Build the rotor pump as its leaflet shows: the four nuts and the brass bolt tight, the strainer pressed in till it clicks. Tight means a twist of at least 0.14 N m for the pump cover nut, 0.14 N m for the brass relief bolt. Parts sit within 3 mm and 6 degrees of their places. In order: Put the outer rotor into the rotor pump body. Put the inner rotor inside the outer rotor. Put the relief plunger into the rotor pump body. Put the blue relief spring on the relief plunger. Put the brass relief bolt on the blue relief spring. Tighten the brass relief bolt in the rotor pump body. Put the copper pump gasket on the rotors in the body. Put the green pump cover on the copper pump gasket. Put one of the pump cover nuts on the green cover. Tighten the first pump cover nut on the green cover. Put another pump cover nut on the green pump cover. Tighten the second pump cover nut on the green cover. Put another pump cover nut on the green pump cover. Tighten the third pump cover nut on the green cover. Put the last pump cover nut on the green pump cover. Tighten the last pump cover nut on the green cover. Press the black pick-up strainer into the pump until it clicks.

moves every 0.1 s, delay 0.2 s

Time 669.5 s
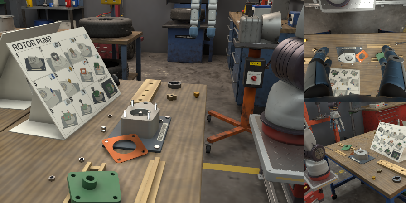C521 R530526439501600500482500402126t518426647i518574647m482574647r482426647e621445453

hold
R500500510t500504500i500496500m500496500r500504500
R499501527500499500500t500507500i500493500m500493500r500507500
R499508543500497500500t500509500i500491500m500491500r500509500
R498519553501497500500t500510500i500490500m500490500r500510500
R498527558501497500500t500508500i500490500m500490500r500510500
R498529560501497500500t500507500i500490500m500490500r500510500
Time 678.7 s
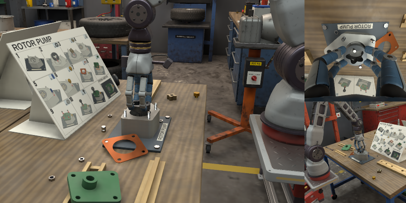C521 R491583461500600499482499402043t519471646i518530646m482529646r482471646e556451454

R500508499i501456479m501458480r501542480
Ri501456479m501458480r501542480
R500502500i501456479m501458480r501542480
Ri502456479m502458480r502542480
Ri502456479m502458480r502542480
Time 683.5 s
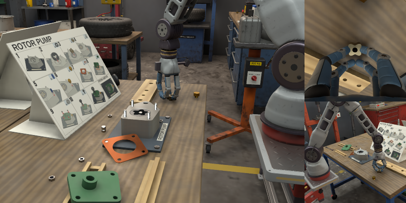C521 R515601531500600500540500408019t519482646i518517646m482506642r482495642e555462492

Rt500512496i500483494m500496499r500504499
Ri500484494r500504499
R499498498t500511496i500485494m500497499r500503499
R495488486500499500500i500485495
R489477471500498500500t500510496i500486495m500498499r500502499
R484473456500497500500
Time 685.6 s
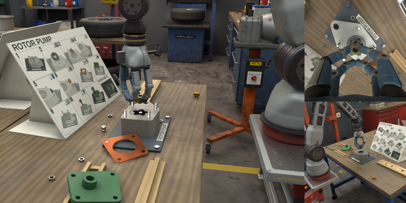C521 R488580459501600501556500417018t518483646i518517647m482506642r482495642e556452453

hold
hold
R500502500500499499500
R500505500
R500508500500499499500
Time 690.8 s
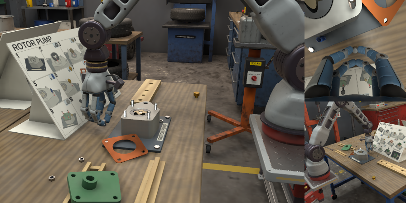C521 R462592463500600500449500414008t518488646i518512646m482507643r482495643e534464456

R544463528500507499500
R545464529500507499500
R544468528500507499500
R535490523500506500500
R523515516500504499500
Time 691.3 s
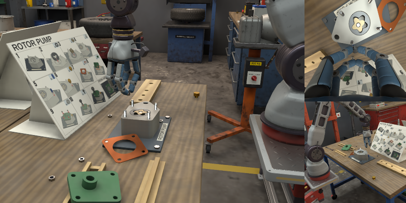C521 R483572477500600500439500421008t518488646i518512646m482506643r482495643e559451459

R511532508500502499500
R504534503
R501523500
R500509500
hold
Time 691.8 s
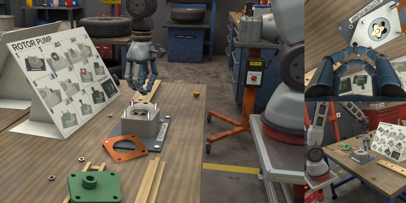C521 R492581483500600500435500424008t518488646i518512646m482506643r482495643e556452463

hold
hold
R500503499
R499506498
R499509499500501500500
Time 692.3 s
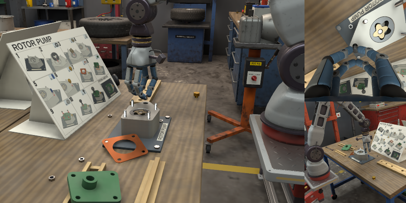C521 R492582483500600500435500424008t518488646i518512646m482506643r482495643e556452463

R500509500t500509496i500487494m500492496r500508496
R500507500500500500500t500503499i500495499m500497499r500503499
R500503500t500499500i500501500m500501500r500499500
hold
Ri500501500r500499500
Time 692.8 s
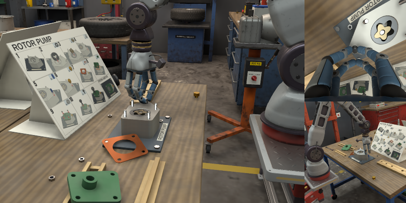C521 R491586483500600500435500424010t518487646i518513646m482508644r482494643e553454463

Rt500500499i500501500m500501500r500499500
Rt500499500i500501500r500499500
Rm500501500
Rt500499500
Rm500502501r500496501
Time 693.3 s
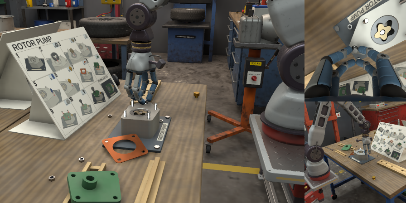C521 R491586483500600500435500424014t518485646i518515646m482509644r482493644e553454463

Rt500499500i500501500m500505502r500494502
Rm500506502r500493502
Rm500505502r500495502
R500494500r500496501
R500479500t500499501r500498501
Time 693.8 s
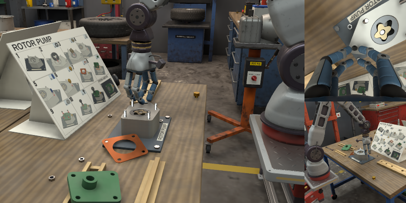C521 R491586483500600500435500424015t518484646i518516646m482515646r482486646e553454463

R494471501t500497500i500503500m500503500r500497500
R480480503r500497500
R466498504t500498500
R458515506
R458526506
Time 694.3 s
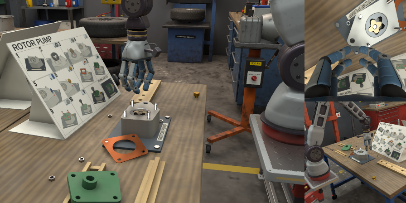C521 R484578484500600500435500424021t518482646i518518646m482518646r482482646e553453463

R463533505
R473528503
R486517502
hold
hold
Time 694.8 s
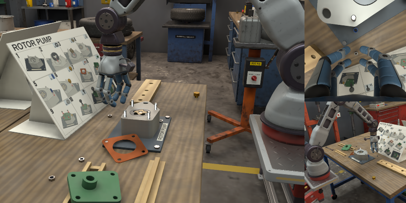C521 R468591486501600500435500424022t518481647i518519646m482518646r482481646e536464467

hold
R508503492500494500500
R516506483500490500500
R520508478500488500500
R518509481500489500500
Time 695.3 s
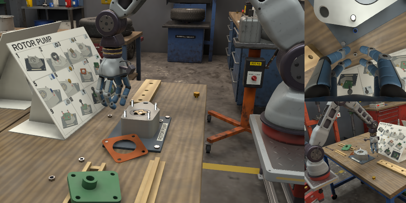C521 R471592482500600500440500420022t518481647i518519646m482518646r482481646e538463465

R512513487500492500500
R506515494500496500500t500502500i500499500m500499500r500501500
R502511499t500505500i500496500m500496500r500504500
R500504500
Rt500505500i500496500m500496500r500504500
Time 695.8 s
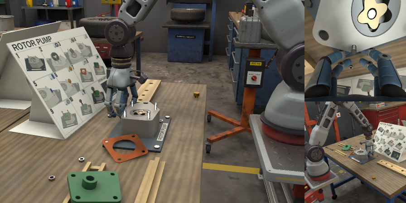C521 R477598477500600500450500413018t518483647i518518646m482517646r482483646e537463463

Rt500504500i500496500m500496500r500504500
Rt500501500i500499500m500499500r500501500
Rt500504498i500493498m500494498r500506498
Rt500508496i500488495m500489495r500511495
Rt500506498i500491497m500493497r500507497
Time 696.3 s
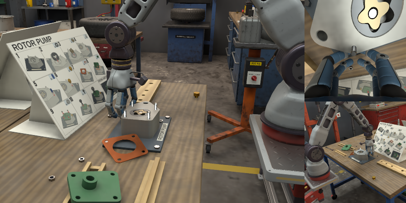C521 R477598477500600500450500413010t518488646i518514646m482512646r482488646e537463463

Rt500506498m500496499r500504499
Ri500491497m500497499
R500498500t500507498m500496499r500504499
R500491500t500507497i500490496m500495498
R500484500i500489496r500504498
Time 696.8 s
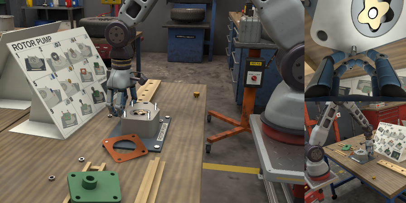C521 R477598477500600500450500413008t518489646i518513646m482506644r482493644e537463463

R500479500i500490496m500496498
R501479500
R500479500
R500478500
R500468500t500507497i500489495m500495498r500505498
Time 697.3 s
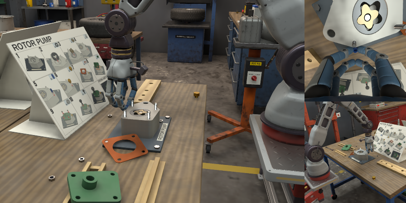C521 R477588477500600500450500413007t518489646i518513646m482506644r482493644e543459462

R503461501500501500500i500488495
R515467506500505500500t500508497m500494498
R528483511500510500500i500487495m500493497r500507497
R535508514500512500500t500509496
R533527513500512500500
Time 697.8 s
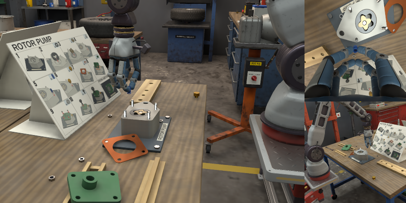C521 R484573480499600500442500418007t518489646i518512646m482506644r482494644e555452460

R522525508500508499500i500488495m500494497r500506497
R509510503
hold
hold
R501503500i500486494m500493497r500507497
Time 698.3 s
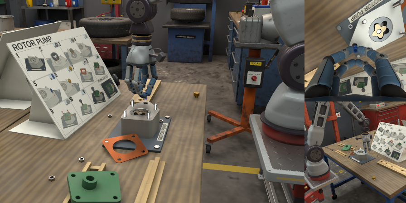C521 R491581483500600500435500424007t518489646i518512646m482506644r482494644e557452462

R501507500
R501512500
R500514500t500507497i500490496m500495498r500505498
R500509500t500502499i500496499m500498499r500502499
R500503500500499501500t500499500i500501500m500501500r500499500
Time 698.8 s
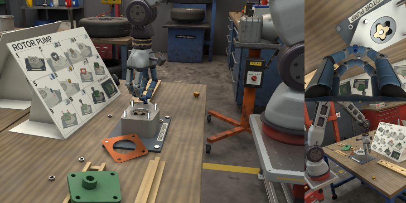C521 R492585483500600500435500424007t518489646i518512646m482506644r482494644e554453463

R500500500
R500499500500500500500
R500494500
R500486500t500498500i500502500m500502500r500498500
R500478500t500493500i500506500m500507501r500494501
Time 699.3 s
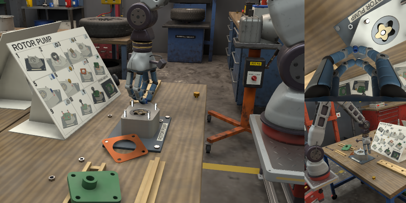C521 R492585483500600500436500424010t518488646i518514646m482507644r482492644e554453463

R500475500t500490500i500509500m500512502r500489502
R500483500t500493500i500506500m500511502r500489502
R500493500m500508501
Rr500496501
hold
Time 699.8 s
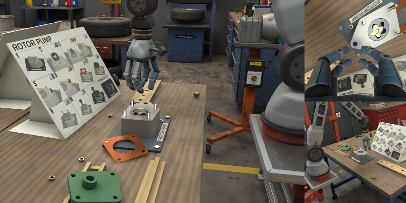C521 R492577483500600500436500424028t518478646i518522646m482519646r482481646e560450461

Rm500502500r500498500
Rt500492503i500507503m500508503r500491503
Rt500476505i500524505m500525505r500475505
Rt500461502i500540502m500541502r500459502
Rt500462498i500542497m500542497r500458497
Rt500473495i500529495m500529495r500471495
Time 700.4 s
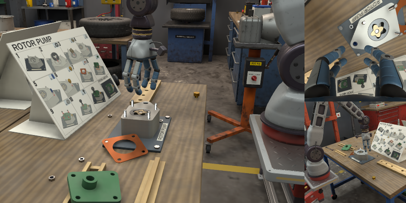C521 R492576483500600500436500424091t518446651i518553651m482553651r482447651e560451461

Rt500486496
Rt500494498
hold
hold
R504495505t500508500i500498500m500497500r500502500
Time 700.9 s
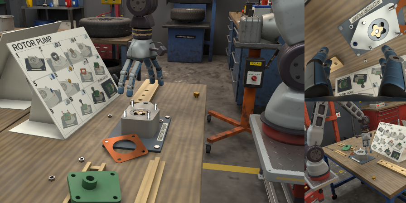C521 R492576483500600500436500424126t518425646i518574647m482574647r482426647e560451461

R509491511t500512500i500494500m500494500r500506500
R513494516t500512500i500491500m500491500r500509500
R514502517t500509500i500490500m500490500r500510500
R515506518t500506500i500490500m500490500r500510500
R515506518t500504500i500490500m500490500r500510500
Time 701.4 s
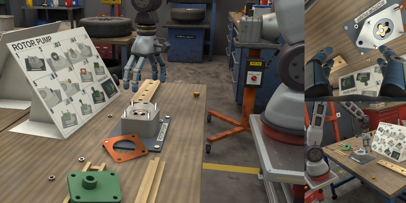C521 R496575488500600500436500424108t518440647i518564647m482564647r482436647e563449463

R515506518t500504500i500490500m500490500r500510500
R514507517t500505500i500489500m500489500r500510500
R514506518t500506500i500489499m500489499r500510500
R514506518t500507500i500489495m500489494r500511496
R515506518t500508500i500489490m500489489r500511491
